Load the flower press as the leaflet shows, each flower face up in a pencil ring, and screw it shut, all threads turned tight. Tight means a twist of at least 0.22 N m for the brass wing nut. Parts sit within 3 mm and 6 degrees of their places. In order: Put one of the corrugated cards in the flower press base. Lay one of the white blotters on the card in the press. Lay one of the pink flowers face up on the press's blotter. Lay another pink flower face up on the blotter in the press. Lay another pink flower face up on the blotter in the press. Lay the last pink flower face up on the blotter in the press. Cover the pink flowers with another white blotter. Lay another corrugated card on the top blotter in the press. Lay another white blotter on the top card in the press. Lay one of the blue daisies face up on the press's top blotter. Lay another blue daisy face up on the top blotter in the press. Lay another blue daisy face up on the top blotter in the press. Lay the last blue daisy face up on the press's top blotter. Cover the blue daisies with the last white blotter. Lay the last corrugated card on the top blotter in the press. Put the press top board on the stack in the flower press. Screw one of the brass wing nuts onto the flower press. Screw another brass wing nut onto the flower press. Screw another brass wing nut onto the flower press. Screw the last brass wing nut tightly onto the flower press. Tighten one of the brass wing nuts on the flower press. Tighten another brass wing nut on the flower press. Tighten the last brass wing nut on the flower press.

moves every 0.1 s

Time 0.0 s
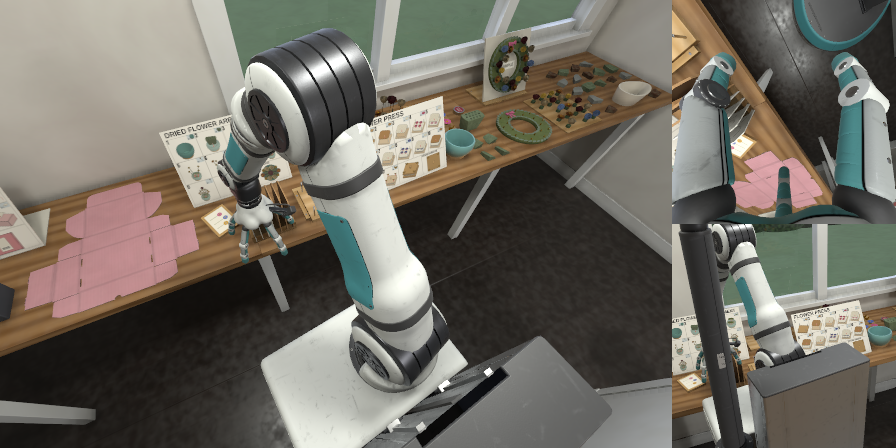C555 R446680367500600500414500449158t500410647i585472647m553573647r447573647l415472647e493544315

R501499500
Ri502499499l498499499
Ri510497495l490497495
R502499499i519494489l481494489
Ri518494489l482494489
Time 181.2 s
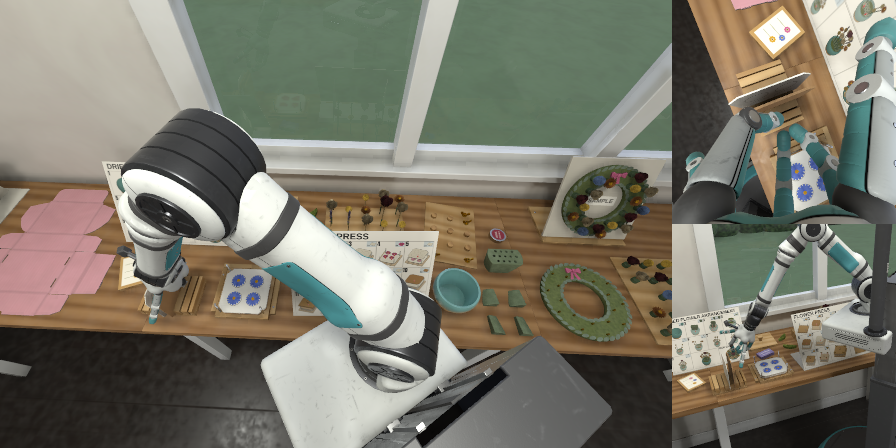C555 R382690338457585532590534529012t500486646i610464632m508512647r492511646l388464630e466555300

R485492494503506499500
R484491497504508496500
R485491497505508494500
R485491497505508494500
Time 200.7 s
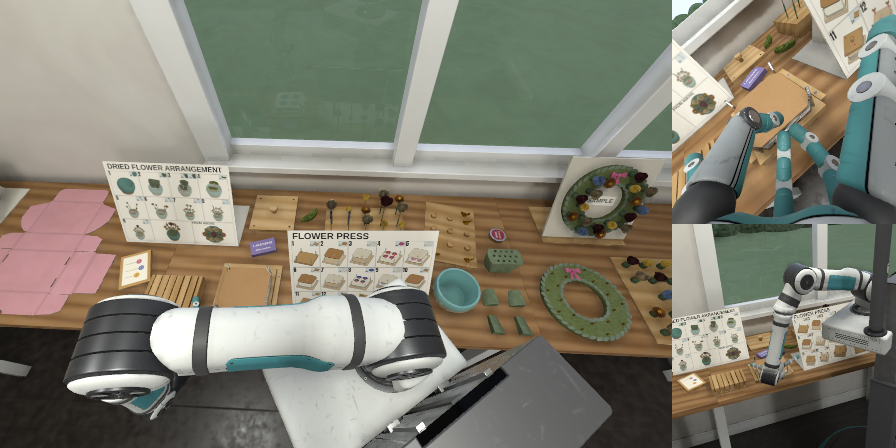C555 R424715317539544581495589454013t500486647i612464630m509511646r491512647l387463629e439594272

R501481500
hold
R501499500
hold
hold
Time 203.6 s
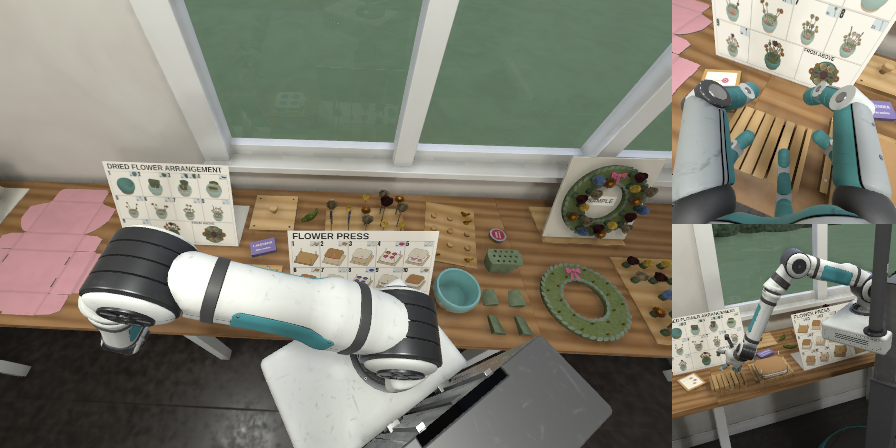C555 R373704345480558579578558477083t500444647i545485647m527537647r473538647l455485647e443584289

R489500531499478489500t500510500i489504500m493490500r507490500l511503500
R493500530499478489500t500510500i489504500m493491500r507490500l511503500
R498500528499478488500t500511500i489504500m497495500r504495500l511504500
R502500526499479488500t500511499i494502499m497495499r504495499l506502499
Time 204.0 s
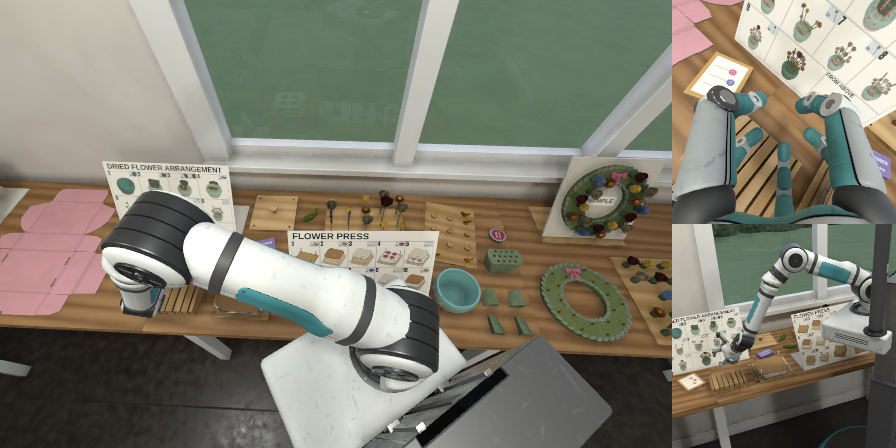C555 R369705357467564569590542505059t500457647i532490647m520528647r480528647l467489647e446581299

R506499524498479488500t500511499i495501499r503496499l505502499
R511499522498478488500t500508500m498497500
R516498520498478488500r501498500
R521498519497479488500t500504500
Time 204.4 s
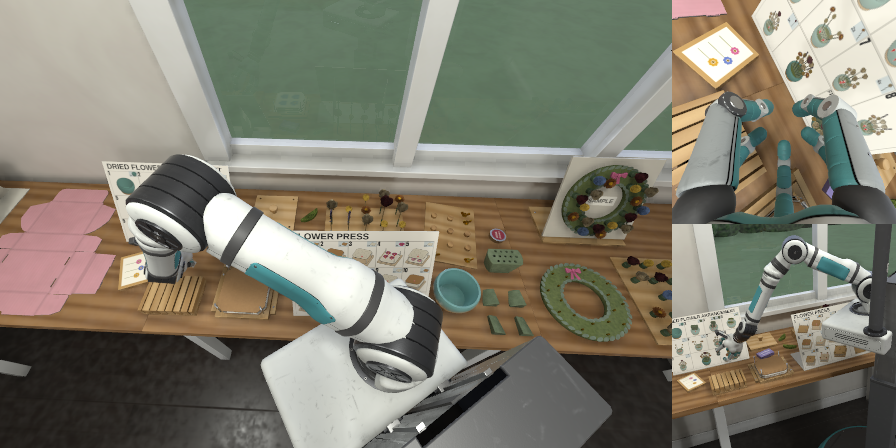C555 R373705365460572557591528530047t500466647i529490646m518525647r482525646l470491646e452576309

R526496518497479488500t500503499i495502499m497496499r503496499l505502499
R530496516497479488500t500501500i500501500m499500500r501500500l501500500
R535496515496479488500t500501500m500501500r500501500
R538496515496479488500i502499501
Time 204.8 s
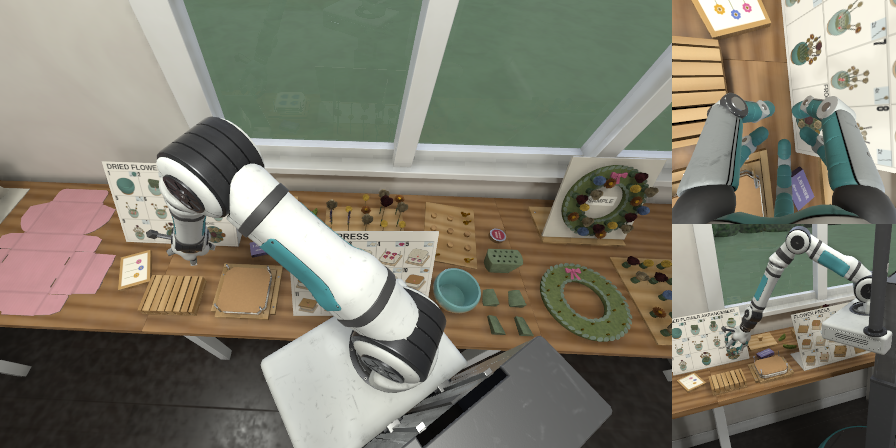C555 R387704373459583538579512560044t500469646i528491646m517524647r483524646l472491646e461569318

R541495515496479488500
R543496515496479489500l499500500
R545496517496479489500
R545497519497479489500
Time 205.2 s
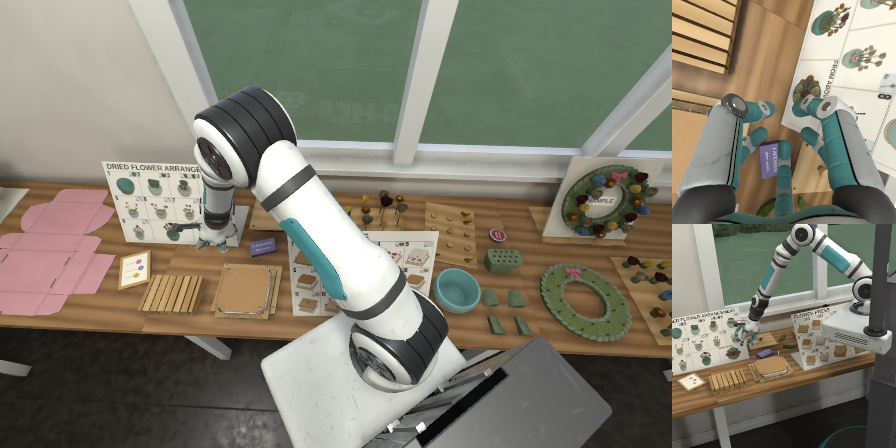C555 R404703379464591521557504582045t500469646i529490647m518525647r483525646l471491646e471564326

R543498521498480489500
R540499523498480490500
R537499526498479490500
R534501529499478490500
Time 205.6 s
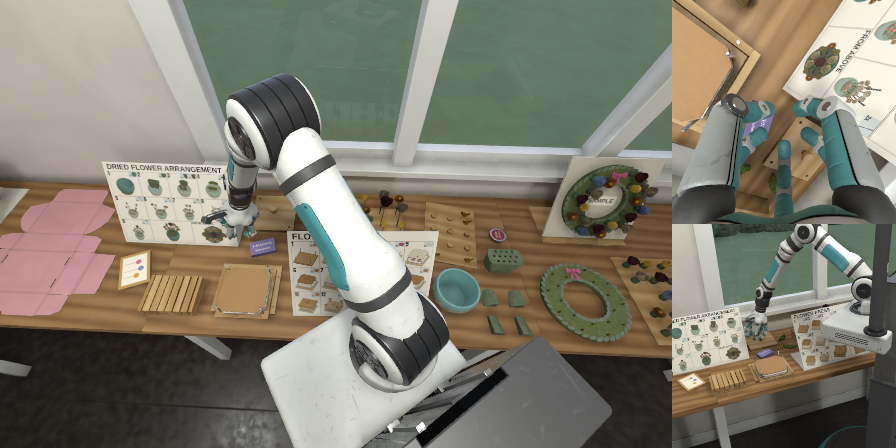C555 R421703389473596508529500596045t500469646i529490647m518525647r482525646l471491646e479563333

R530503532500478491500
R526505534500479492500
R522507535500479492500
R519509536501478493500
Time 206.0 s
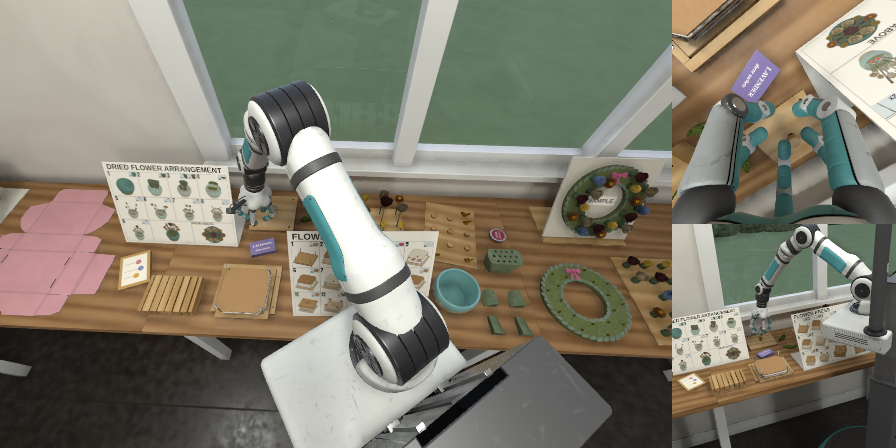C555 R432706404484599501496499600045t500469646i529490647m518525647r482525646l471491646e482570342

R516511536502478493500
R513513535502478493500
R509516533502478493500
R507517532502478494500
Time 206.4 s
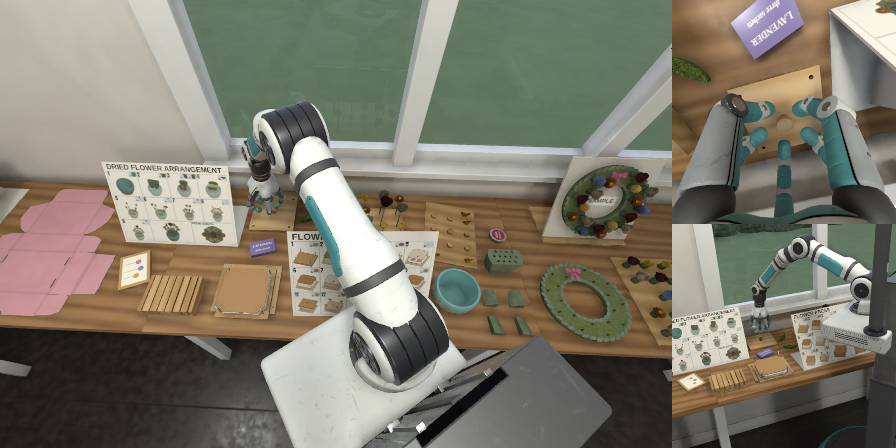C555 R437713419494600499463499593045t500469646i529490647m518525647r482525646l471491646e482584350

R505517528502479495500
R504515522502483495500
R503508512501490497500
R501502504
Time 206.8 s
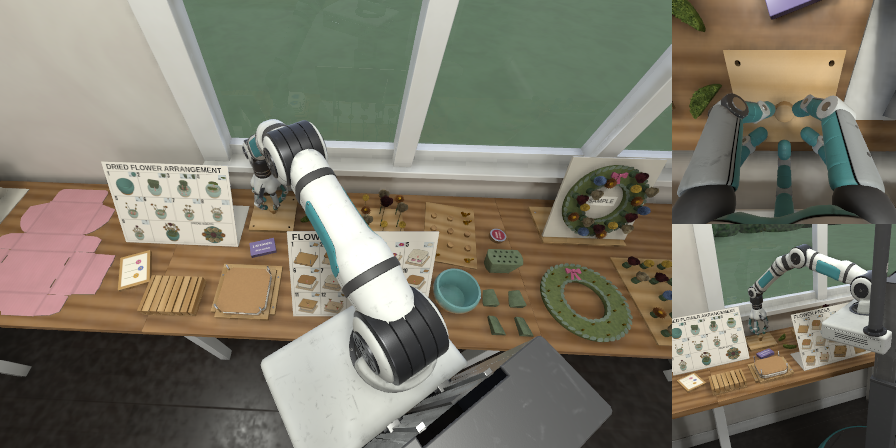C555 R438718427500600499444500583045t500469646i529490647m518525647r482525646l471491646e481596355

R501499500
hold
hold
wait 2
R500508500
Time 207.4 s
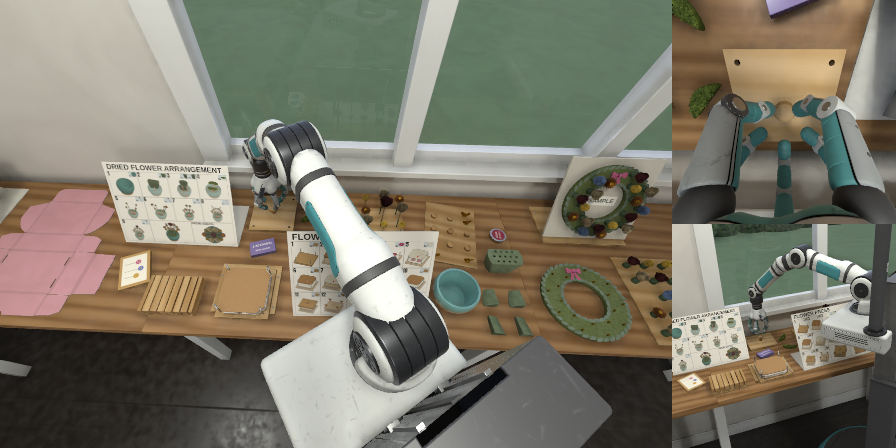C555 R438718427500600500444500583045t500469646i529490647m518525647r482525646l471491646e480596355

R499518500
R500522500
R501520500501500500500
R501512499
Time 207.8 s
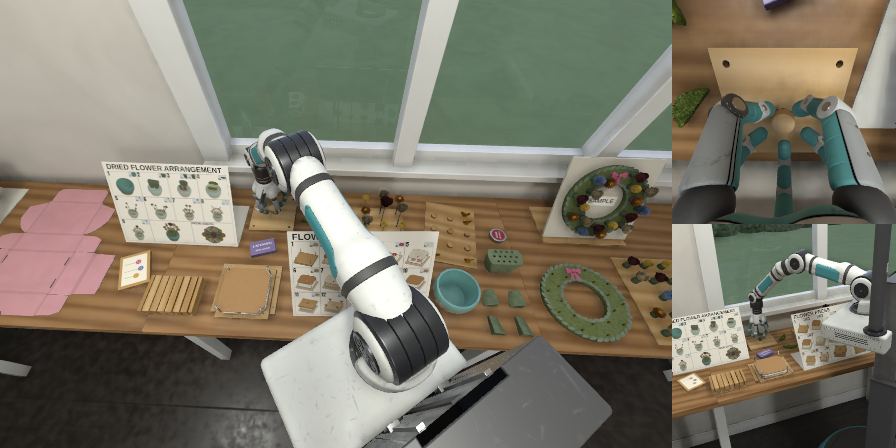C555 R438727427500600500444500583045t500469646i529490647m518525647r482525646l471491646e479603356

hold
hold
hold
Rt500501500i498501500m499498500r500499500l501500500
R501500500t500505500i495502500m497496500r502496500l504501500
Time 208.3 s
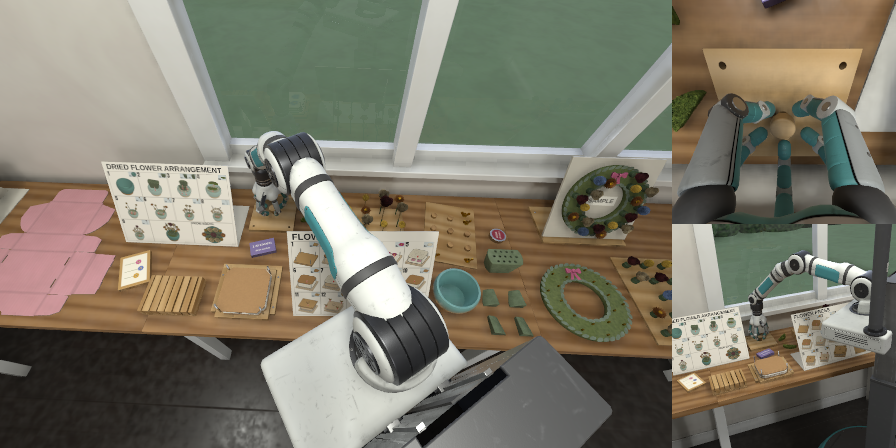C555 R438728427500600500444500583045t500469646i528490647m518525647r482525646l471491646e479604356

Ri495502500m497496500
Rt500505500i495502500m497496500r503496500l504501500
Rt500505500i495502500m497496500r503496500l504501500
Rt500504500i495502500m497496500r503496500l504501500
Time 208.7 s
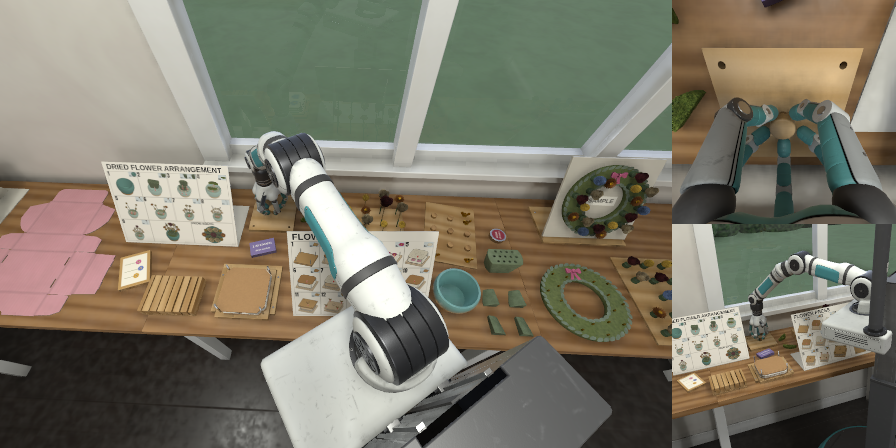C555 R438728427500600500444500583033t500475647i523493647m514520647r485520647l476492646e479604356

Ri494502500m497495500r503496500l504501500
Rt500499500i499500500m497495500r503496500l504502500
Rm497495500r503496500l500501500
Rt500506497i491503495m495494496r504494496l507502496
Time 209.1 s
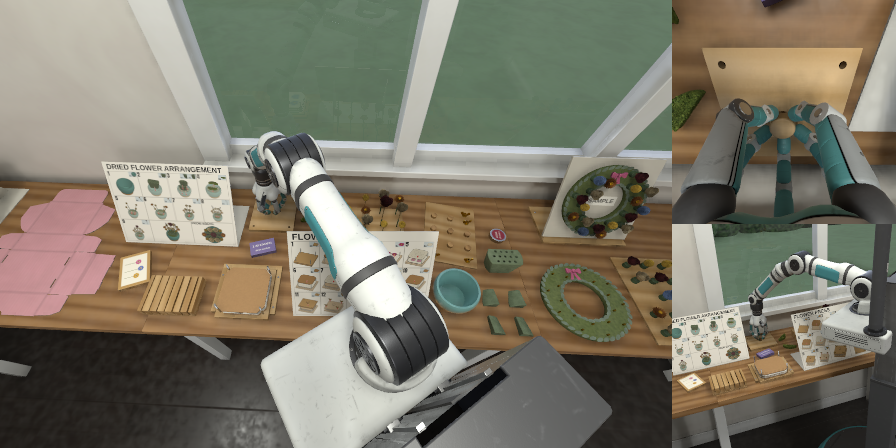C555 R438728428500600500444500583027t500475647i521493648m512516648r488516647l478493647e479604356

Rt500517492i477508487m488484488r511485489l520506489
R502497498t500521489i472510482m484479482r515480484l526508484
R503485497499500499500i473509483l525507485
R502471493499501498500t500520489i472508482m485478482r515479483l527507483
